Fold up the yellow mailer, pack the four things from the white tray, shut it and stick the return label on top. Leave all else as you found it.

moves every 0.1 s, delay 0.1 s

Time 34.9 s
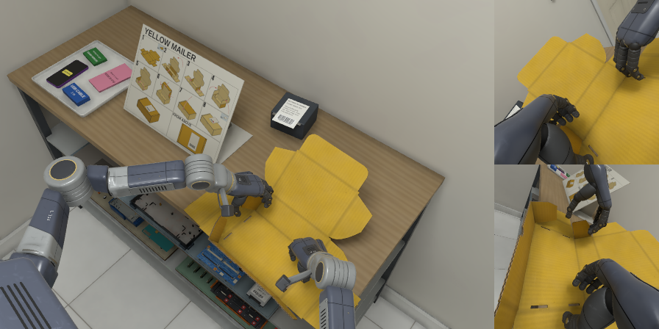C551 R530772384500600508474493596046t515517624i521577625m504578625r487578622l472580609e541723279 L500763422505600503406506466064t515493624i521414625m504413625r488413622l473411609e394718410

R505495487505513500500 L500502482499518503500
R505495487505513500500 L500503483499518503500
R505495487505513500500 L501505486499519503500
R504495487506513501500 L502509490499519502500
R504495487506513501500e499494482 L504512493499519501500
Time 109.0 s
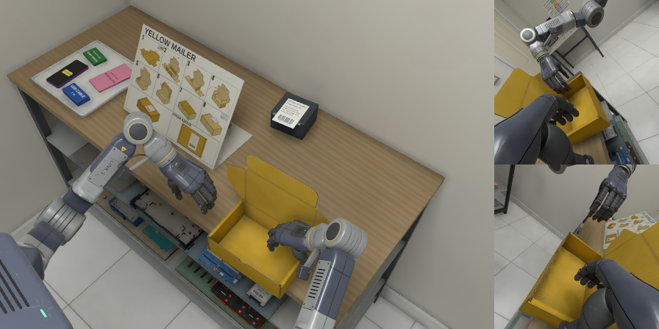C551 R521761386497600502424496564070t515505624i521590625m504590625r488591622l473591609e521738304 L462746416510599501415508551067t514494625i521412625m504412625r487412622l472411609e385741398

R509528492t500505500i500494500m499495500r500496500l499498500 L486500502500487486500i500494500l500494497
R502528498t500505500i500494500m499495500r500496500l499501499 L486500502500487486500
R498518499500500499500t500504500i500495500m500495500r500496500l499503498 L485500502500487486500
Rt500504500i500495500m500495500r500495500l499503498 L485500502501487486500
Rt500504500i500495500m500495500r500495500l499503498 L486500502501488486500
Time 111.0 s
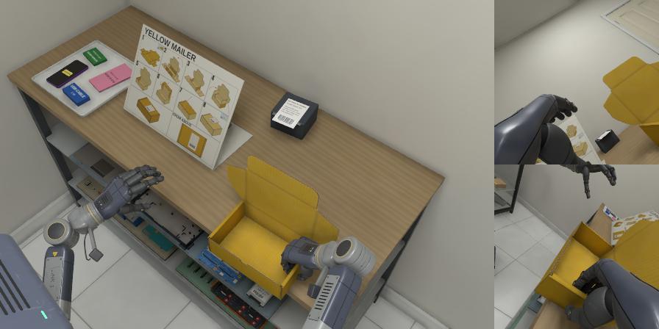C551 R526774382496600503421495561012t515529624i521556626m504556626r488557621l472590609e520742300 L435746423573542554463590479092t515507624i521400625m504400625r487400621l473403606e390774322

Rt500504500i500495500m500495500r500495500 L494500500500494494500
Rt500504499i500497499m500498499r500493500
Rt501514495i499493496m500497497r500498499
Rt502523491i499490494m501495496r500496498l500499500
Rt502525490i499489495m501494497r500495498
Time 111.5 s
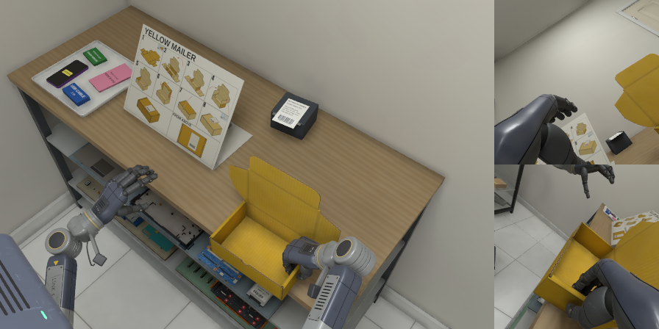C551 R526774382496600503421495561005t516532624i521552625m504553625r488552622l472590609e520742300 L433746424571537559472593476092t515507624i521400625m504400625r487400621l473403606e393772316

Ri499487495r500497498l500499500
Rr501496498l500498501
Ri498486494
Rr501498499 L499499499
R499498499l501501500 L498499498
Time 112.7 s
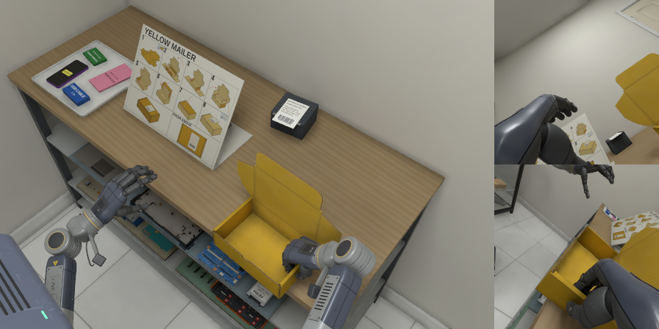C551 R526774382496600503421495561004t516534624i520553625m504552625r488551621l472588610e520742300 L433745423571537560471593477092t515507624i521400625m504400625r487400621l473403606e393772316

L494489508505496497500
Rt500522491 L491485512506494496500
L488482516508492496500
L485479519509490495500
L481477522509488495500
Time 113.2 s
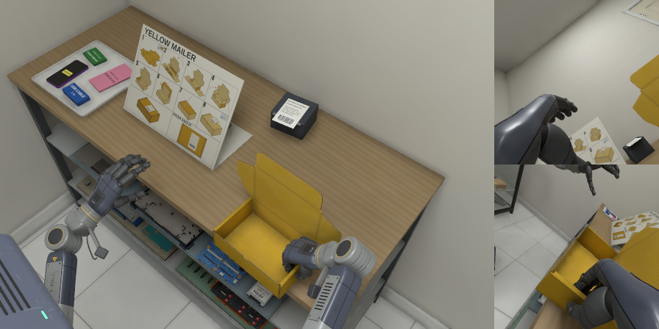C551 R526774382496600503421495561004t516534624i520553625m504552625r488551621l472588610e520742300 L429739430567527569478596484092t515507624i521400625m504400625r487400621l473403606e392773320

L478476524509486494500
L475476527508484494500
L472478529505483494500
L470481530503482494500
L469486532501481495500
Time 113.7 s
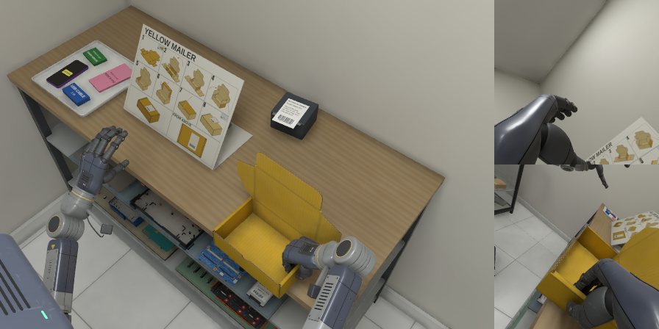C551 R526774382496600503421495561004t516534624i520553625m504552625r488551621l472588610e520742300 L416726445548510587491599493092t515507624i521400625m504400625r487400621l473403606e387775329

L470491534497482496500
L471497535493483497500
L475503534489485499500e487497526
L482510534486488502500
L488516532483491505500e486494528
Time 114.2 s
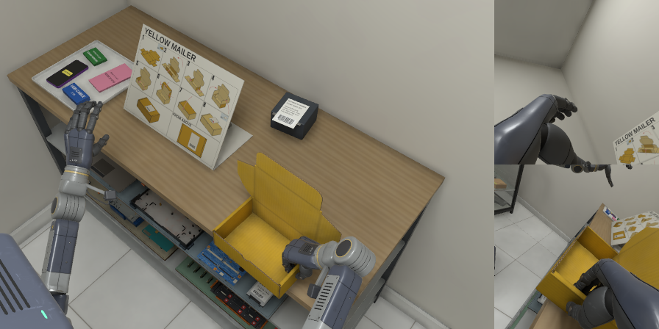C551 R526774382496600503421495561004t516534624i520553625m504552625r488551621l472588610e520742300 L400723464519516597500599483092t515507624i521400625m504400625r487400621l473403606e380774342

L497521528481495507500e488493528
L506525524479501510500e489492528
L514526518478506513500e489490529
L522526511478511515500e488488528
L526527506479515517500e487486529
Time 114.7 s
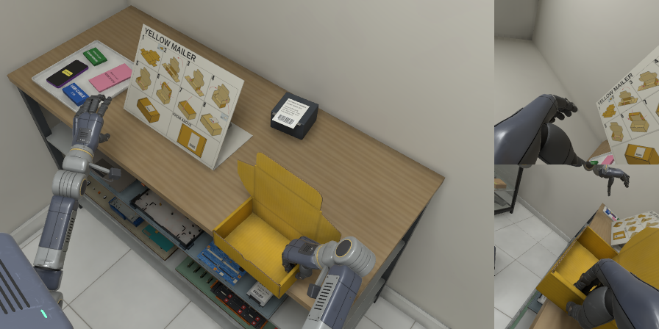C551 R526774382496600503421495561004t516534624i520553625m504552625r488551621l472588610e520742300 L400736479509552585486585449092t515507624i521400625m504400625r487400621l473403606e373770357

L527528501479519518500e487484531
Rt499522492 L527526494480523519500e487482531
L526520486483527519500e487480530
L522515482485528517500e488478529
L510514484484525516500
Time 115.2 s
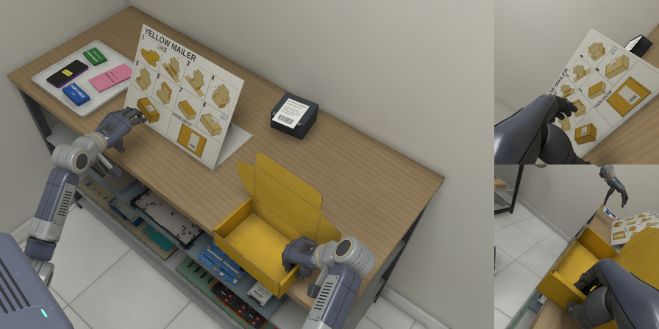C551 R526774382496600503421495561004t516533624i520553625m504552625r488551621l472588610e520742300 L414752477512583555440550438092t515507624i521400625m504400625r487400621l473403606e366762373

L497511488482522514500
L490506489483519512500
L488499487485518510500
L487494486486517508500
L487489486488516506500e493471520
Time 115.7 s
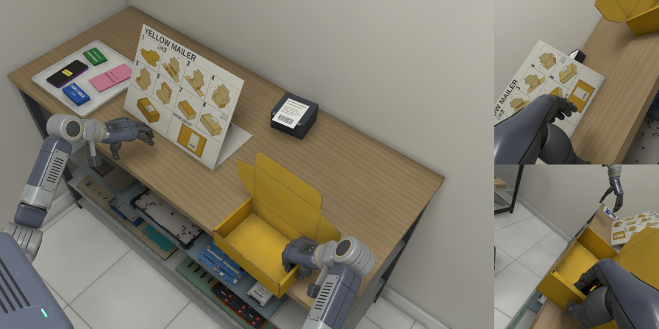C551 R526774382496600503421495561004t516533624i520553625m504552625r488551621l472588610e520742300 L414758469506597524409515460092t515507624i521400625m504400625r487400621l473403606e360747387

L488487486490514505500e493473516
L488486487491513504500e496476513
L490486489493511503500e498480511
L492487491495509502500e499484509
L494489492496507501500e499487507
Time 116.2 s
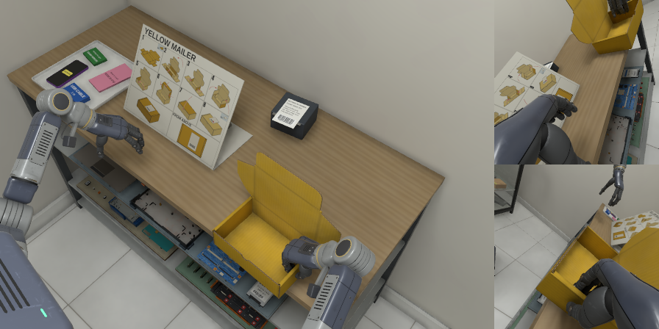C551 R526774382496600503421495561004t516533624i520553625m504552625r488551621l472588610e520742300 L407751462501600505401501484092t515507624i521400625m504400625r487400621l473403606e357734395

L496492494497505500500
L497495496498502500500
hold
hold
L500499498
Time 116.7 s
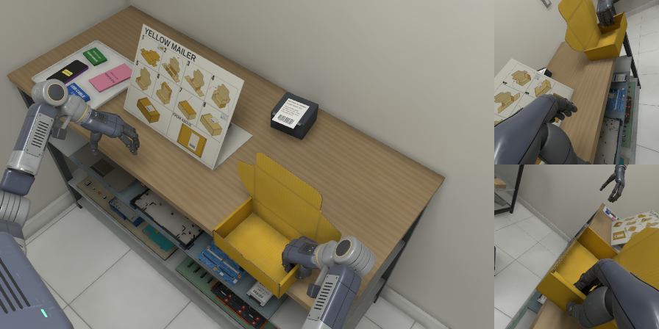C551 R526774382496600503421495561004t516533624i520553625m504552625r488551621l472588610e520742300 L405748460500600500400500492092t515507624i521400625m504400625r487400621l473403606e356730397

Rt499522491m500495498
hold
hold
L501499498
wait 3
L500499498 B500502500
B500507501
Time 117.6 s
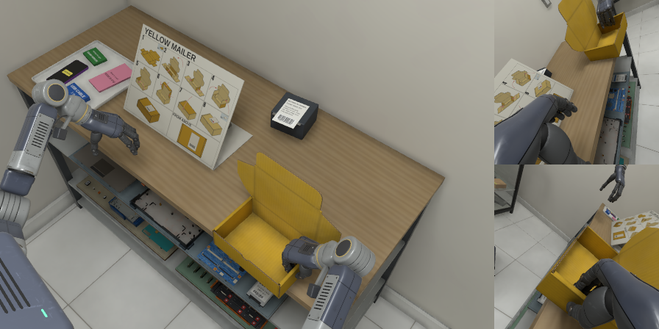C551 R526774382496600503421495561004t515534624i520553625m504552625r488551621l472588610e520742300 L405748460500600500400500491092t515507624i521400625m504400625r487400621l473403606e356730396

B501514501
B501521501
B502528502
B502535503
B502542503
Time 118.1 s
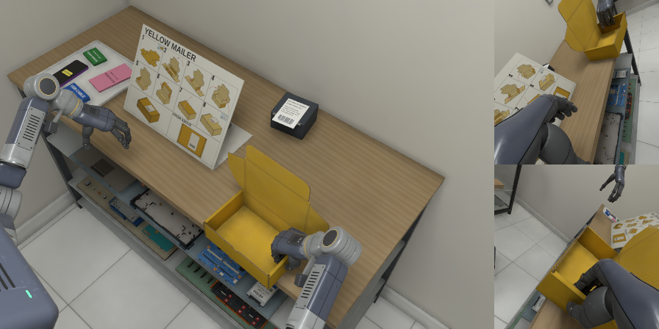C551 R518774389496600503421494561004t515534624i520553625m504552625r488551621l472588610e513742306 L397748466500600500400500491092t515507624i521400625m504400625r487400621l473403606e349730402

B502547503
B503552503
B503556503
B503560504
B503563504
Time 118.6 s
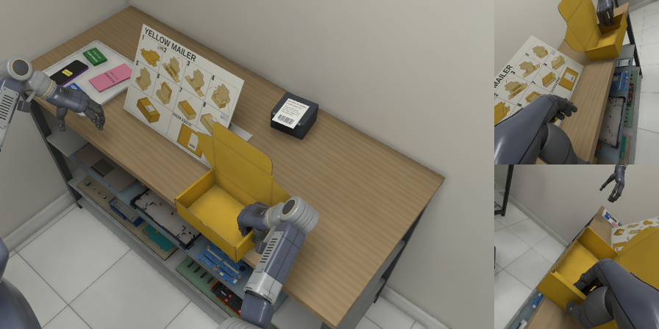C551 R496774409496600503420495560004t515534624i520553625m504552625r488551621l472588610e494742325 L374748485500600500401500490092t515507624i521400625m504400625r487400621l473403606e328730419

B504565504
B504566504
B504566505
B503566504
B503564504
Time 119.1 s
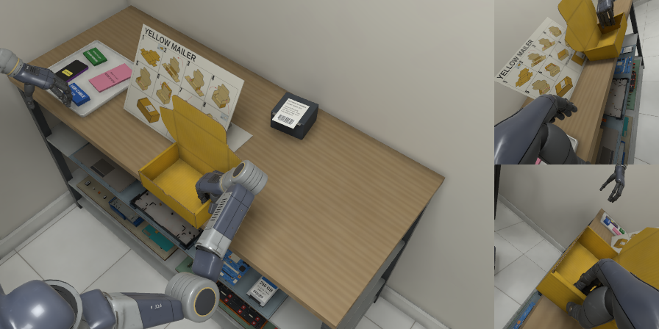C551 R468774435496600503419495558004t515534624i520553625m504552625r488551621l472588610e467742351 L344748509500600500401500488092t515507624i521400625m504400625r487400621l473403606e300730442

B503562504
B503559504
B503556504
B503551503
B503545503
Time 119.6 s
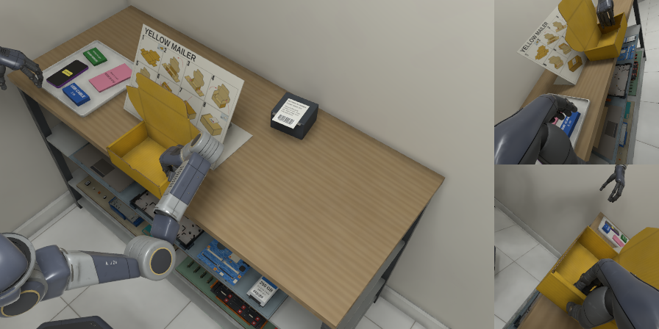C551 R441774458496600503418495557004t515534624i520553625m504552625r488551621l472588610e442742374 L317748530500600500401500487092t515507624i521400625m504400625r487400621l473403606e273730462

B502540503
B502534502
B501527501
B501520501
B501513501
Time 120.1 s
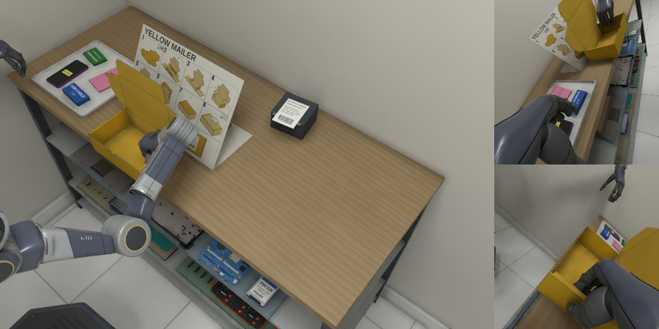C551 R426774471496600503418495556004t515534624i520553625m504552625r488551621l472588610e426742388 L301748542500600500401500486092t515507624i521400625m504400625r487400621l473403606e257731475

hold
hold
hold
hold
hold
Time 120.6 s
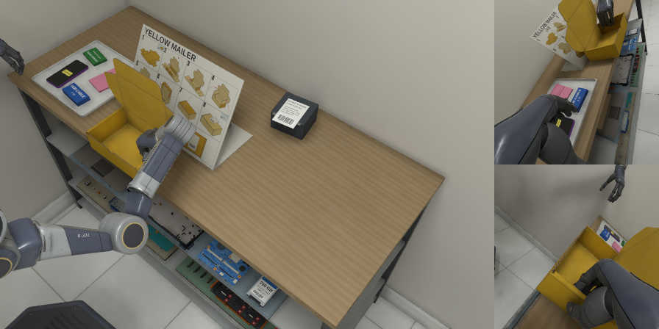C551 R425774472496600503418495556004t515534624i520553625m504552625r488551621l472588610e423742390 L300748543500600500401500486092t515507624i521400625m504400625r487400621l473403606e254731477

hold
hold
hold
hold
hold
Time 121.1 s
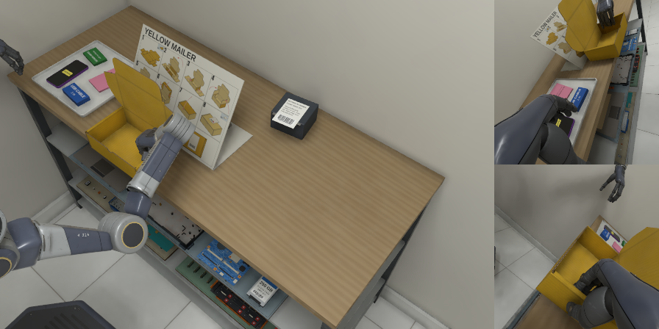C551 R425774472496600503418495556004t515534624i520553625m504552625r488551621l472588610e423742390 L299748543500600500401500486092t515507624i521400625m504400625r487400621l473403606e254730477

R499499498 B501501499
R498499497 B502501498
R498500497500499500500 B503502497
R497500496 B504503496
R496499495500499500500t498521492m500496498r500498499 B506504495
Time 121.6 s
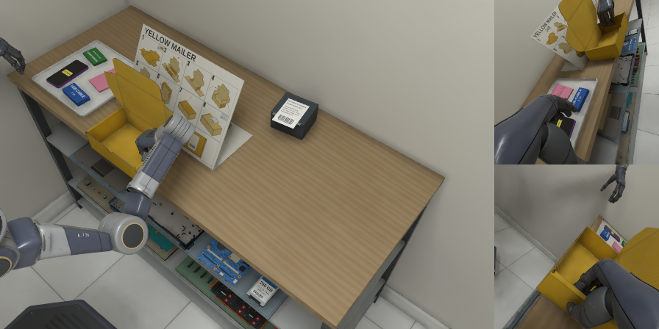C551 R425774472496600503417495556004t515534624i520553625m504552625r488551621l472588610e423743390 L301748544500600500401500486092t515507624i521400625m504400625r487400621l473403606e254730478

R496499495500499500500 B507505494
R495500495500499500500 B508506494
R494500494500498500500 B508506493
R494499493500498500500 B509506492
R494499492500498500500 B510507491
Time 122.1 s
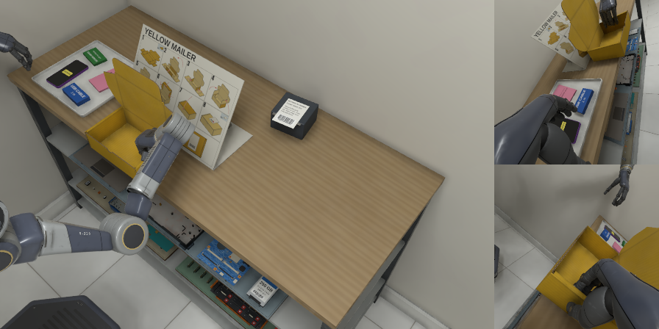C551 R424774472496600503417495556004t515534624i520553625m504552625r488551621l472588610e423745391 L305748550500600500401500489092t515507624i521400625m504400625r487400621l473403606e257730484

R493500492500498500500 B511508490
R492500493500498500500 B511508489
R492499493500498500500 B512508489
R492499491500498500500 B513509489
R492500490500497500500 B513510488
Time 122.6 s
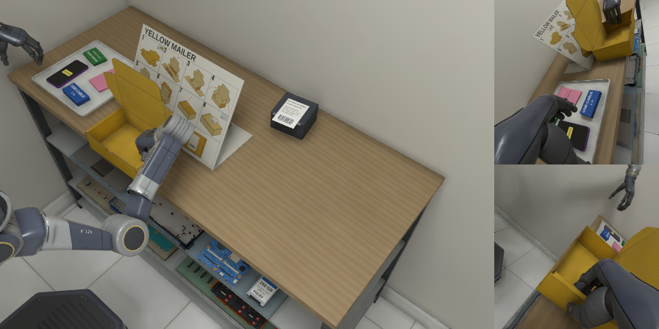C551 R424773472496600503418495556004t515534624i520553625m504552625r488551621l472588610e423747392 L312748558500600500400500493092t515507624i521400625m504400625r487400621l473403606e262730494

R492500491500497500500 B513510488
R491499491500498500500 B514509488
R491499491500498500500 B514509488
R492500491500497500500 B514510487
R491500491500497501500 B513510487
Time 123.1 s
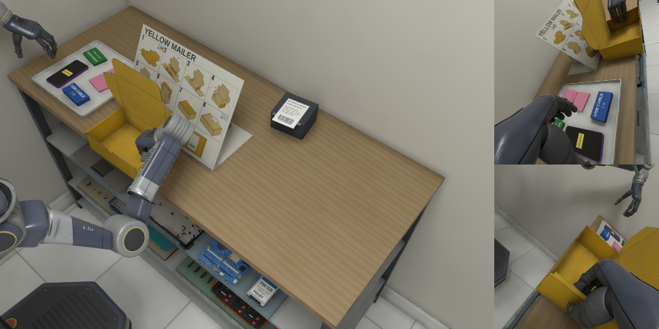C551 R425774472496600503418495556004t515534624i520553625m504552625r488552621l472588610e422751393 L321748567500600500400500497092t515507624i521400625m504400625r487400621l473403606e268730505

R490499491500498500500 B513510488
R491499491500498500500 B513509489
R492499491500498500500 B513509489
R493500491500497500500 B513509489
R492500492 B512508489
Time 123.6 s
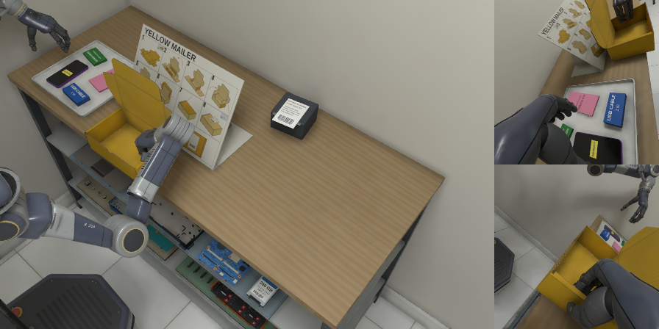C551 R424773472496600503418495557004t515534624i520553625m504552625r488552621l472588610e421753395 L330748575500600500400500502092t515507624i521400625m504400625r487400621l473403606e274730516

R492500493500498500500 B511508489
R493499492500498500500 B510508490
R494498492500498500500 B510507491
R494499494 B509506492
R495500494500499500500 B508506493
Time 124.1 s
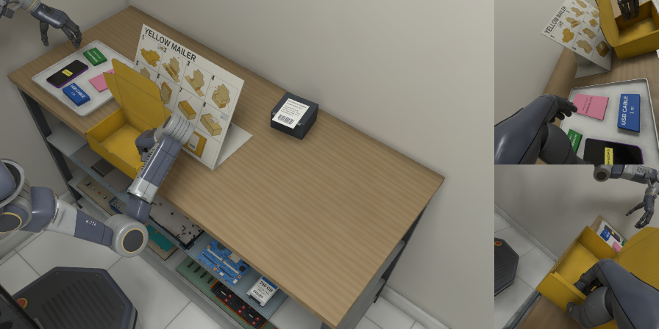C551 R424773472496600503418495557004t515534624i520553625m504552625r488552621l472588610e420756396 L338748582500600500400500506092t515507624i521400625m504400625r487400621l473403606e280730525

R495500494500498500500 B507505494
R496499495 B506504495
R497499496 B505503496
R497499497 B504503496
R498499497500499500500 B503502497
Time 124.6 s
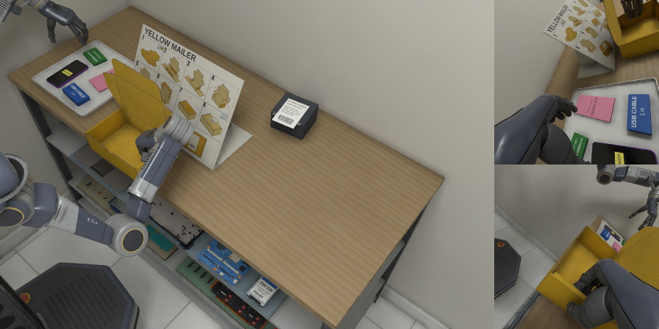C551 R425773472496600503418495557004t515534624i520553625m504552625r488552621l472588610e420757397 L343748585500600500400500508092t515507624i521400625m504400625r487400621l473403606e284730531

hold
R499500498
hold
hold
hold
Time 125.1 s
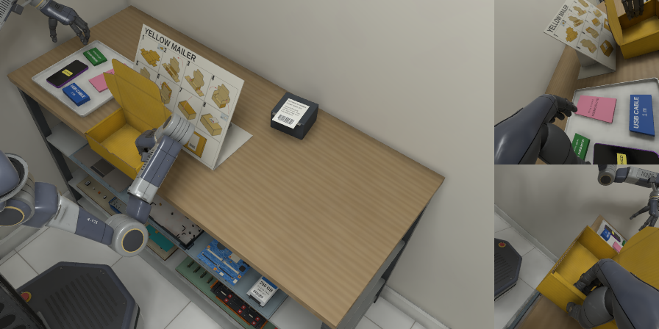C551 R424773472496600503418495556004t515534624i520553625m504552625r488552621l472588610e420757398 L343748586500600500400500508092t515507624i521400625m504400625r487400621l473403606e284730532

hold
L506504496500506500500
L513508493500511500500
L518511492500515500500
L519513491500517499500
L520513491500518499500
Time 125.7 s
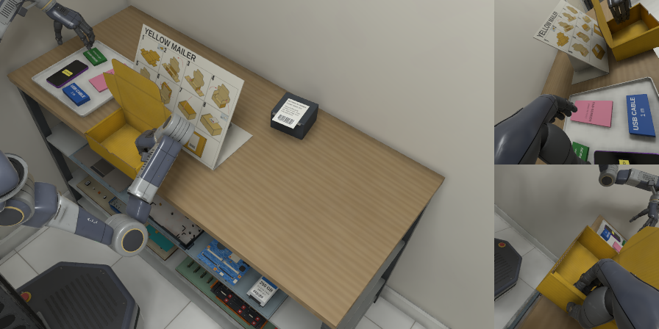C551 R424774472496600503418495556004t515534624i520553625m504552625r488552621l472588610e420757398 L348751584500600500402500522092t515507624i521400625m504400625r487400621l473403606e288730533

L520513490500518500500
L520513491500517500500
L519513491500517500500
L519513490500517499500
L520513490500517499500
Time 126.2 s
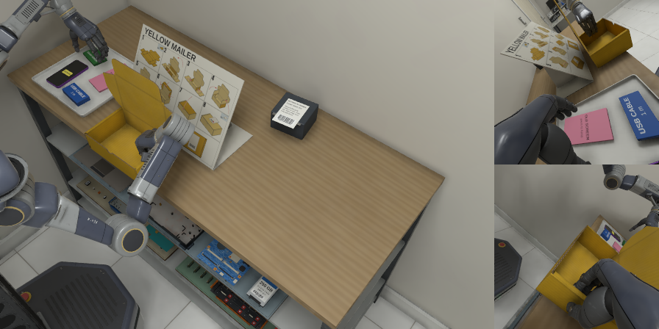C551 R424774472496600503418495556004t515534624i520553625m504552625r488552621l472588610e420757398 L359759580501600499415501553092t515507624i521400625m504400625r487400621l473403606e299728535

L520514491500518500500
L519515492500517500500
L513521494501512500500
L507526495501506500500
L502518497500502500500
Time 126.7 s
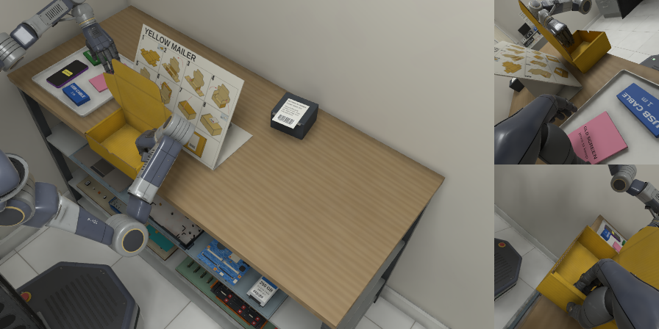C551 R425774472496600503418495556004t515534624i520553625m504552625r488552621l472588610e420757398 L369769576501600499435502576092t515507624i521400625m504400625r487400621l473403606e313724536

L500505498
hold
hold
L500510499
L500520499
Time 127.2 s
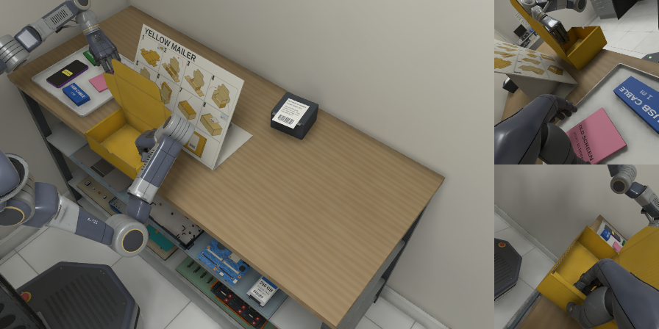C551 R424774472496600503418495556004t515534624i520553625m504552625r488552621l472588610e420757398 L370774576501600499436502577092t515507624i521400625m504400625r487400621l473403606e315725536

L500521499
L500515499
L500508498
hold
Lt499499501
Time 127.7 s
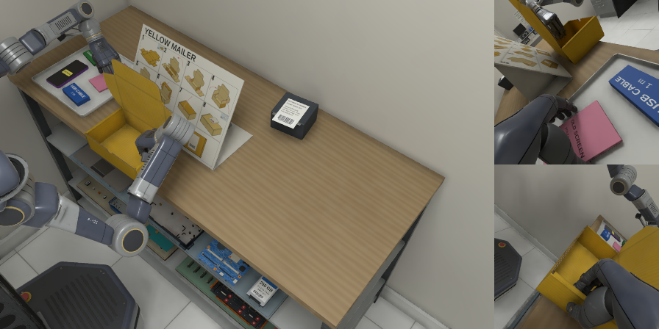C551 R424773471496600503418495556004t515534624i520553625m504552625r488552621l472588610e420757398 L370782576501600498436502577092t515507624i521400625m504400625r487400621l473403606e318726535

L499501498500501500500
hold
Lm500499501
Lt500497500i500504500m500505501r500505500l500505502
Li500505500m500505500r500506500
Lt500496500i500505500r500506500l500505502
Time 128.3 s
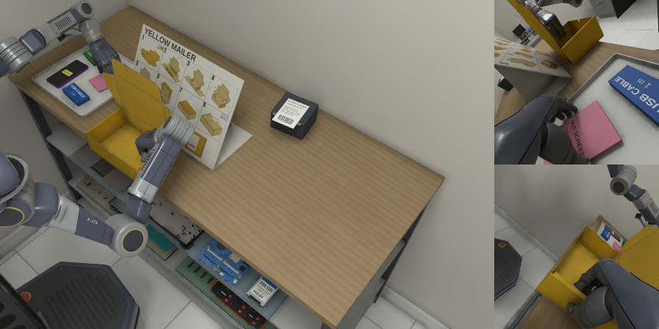C551 R424774471496600503418495556004t515534624i520553625m504552625r488552621l472588610e420757398 L370782576501600498437502577091t515507625i521401626m504400625r487401621l473404607e318726535

Lt500495500i500504500m500505500r500506500l499506501
Lt500494500i500505500m500506500r500506500l499504500
Lt500493500i500505500r500506500l499502500
Lt500493501i500505500m500506501r500506500l499498499
Lt500492501i500505500m500506501r500506500l499497498
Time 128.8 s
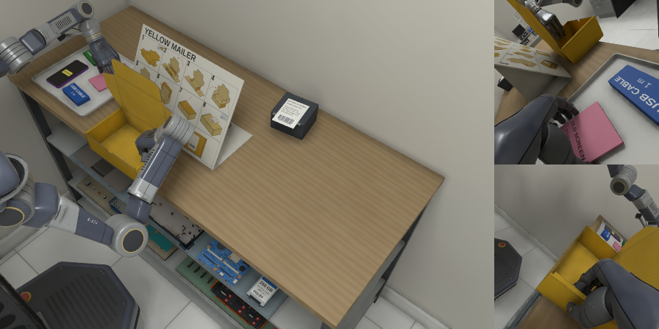C551 R424774471496600503418495556004t515534624i520553625m504552625r488552621l472588610e420757398 L370782576501600499437502577081t515504624i521410625m504407625r487411621l473417611e318726535

Lt500497501i500499500r500500501l499497498
Rt500521492r500498499 Li500499500m500505500l499492498
Lm500505500r500499500
Lt499498500m500501500
Lt500491501i500504500m500502500
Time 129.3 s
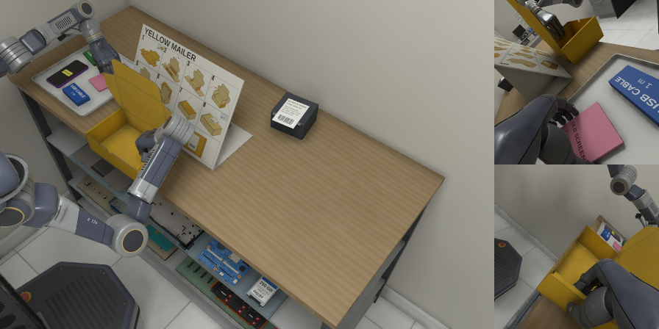C551 R424774471496600503418495556004t515534624i520553625m504552625r487552621l472588610e420757398 L370782576501600498437502577078t516503624i521410625m504411625r487412622l473412610e318726535

Lt500483501i500508500m500504499r500502500
L499499498t500476501i500511500m500506500r500503500l500501500
L499486498
L499472496500498500500t501477500i500511500m500507500r500504500e488497503
L498471489500494500500t501479500i499512500m500508499l500502500e475507500
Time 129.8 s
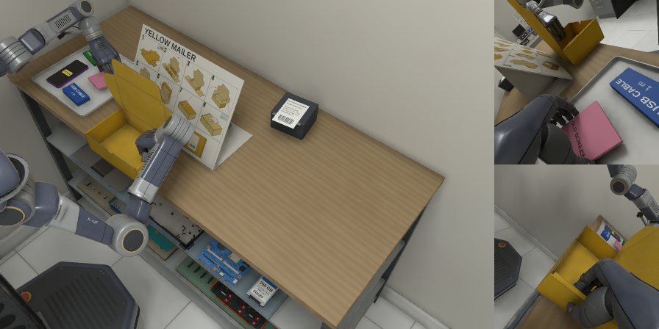C551 R425774472496600503418495556004t515534624i520553625m504552625r487552621l472588610e420757398 L370778576501600498436502577074t515500625i521411625m504410626r487414621l473411609e317726535

L496478480500490500500i499513500m500509499r500503500
L495485474500486500500
L495489471500483500500l500501500
L496492469499482500500
L496493468499482500500
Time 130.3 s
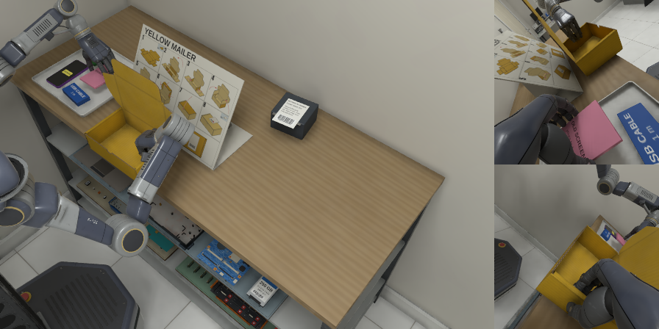C551 R424773472496600503418495556004t515534624i520553625m504552625r487552621l472588610e420757398 L368769565501600499420501560074t516500625i521411625m504411625r487416622l473413609e301737531

L496493468500482500500t500479500l500501500
L495493468500482500500
L495493468500482500500
L495493469500482500500
L495493469500482500500
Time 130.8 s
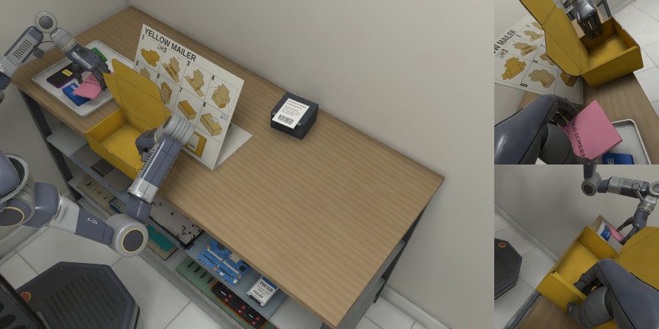C551 R424774472496600503418495556004t515534624i520553625m504552625r487552621l472588610e420757398 L366766548501600500404501529074t516500625i521411625m504411625r487416622l473415609e291752519

L496493469499482500500
L496494468499482500500
L495494468500483500500e496514479
L495493469500482501500e498512480
L495493469500482501500e502511480
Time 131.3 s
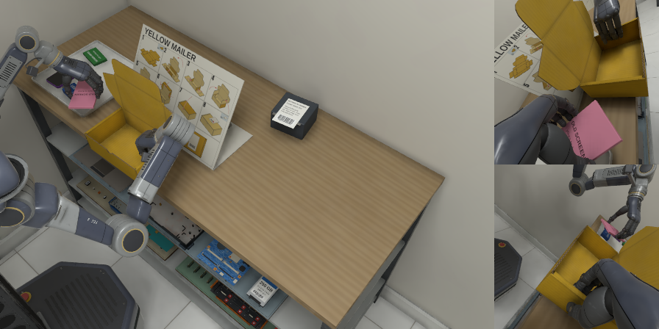C551 R425774472496600503418495556004t515534624i520553625m504552625r487552621l472588610e420757398 L364762531501600500400501495074t516500625i521411625m504411625r487416622l473415609e288762505

L499494469500483500500e506511482
L504495468500482500500e509509487
L513496468499482501500
L522497467499482501500
L532499467500483500500
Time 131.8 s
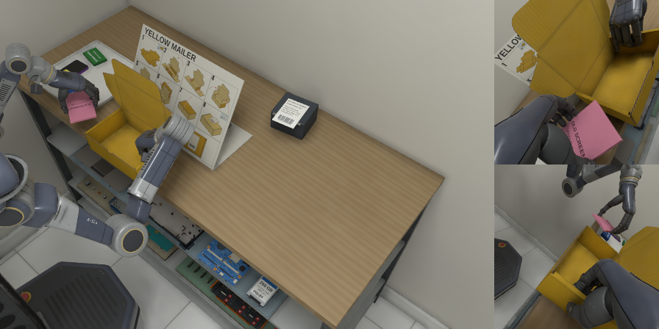C551 R424774471496600503418495556004t515534624i520553625m504552625r487552621l472588610e420757398 L367760515500600500408500462074t516500625i521411625m504411625r487416622l473415609e291767497

L539500468500484500500
L542501468500484500500t499479500i500513500l500501500
L543500468500483500500
L543500468500484500500e558482511
L543501468500484499500e558482502
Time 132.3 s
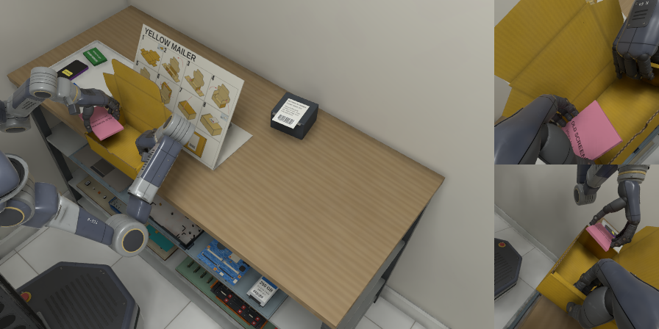C551 R425774472496600503418495556004t515534624i520553625m504552625r487552621l472588610e420757398 L389760498499600500424499435074t515500625i521411625m504411625r487416622l473416609e314762507

L536510474500487499500e541490493
L526523484500491499500
L514534494500495499500
L505539500
L501535502
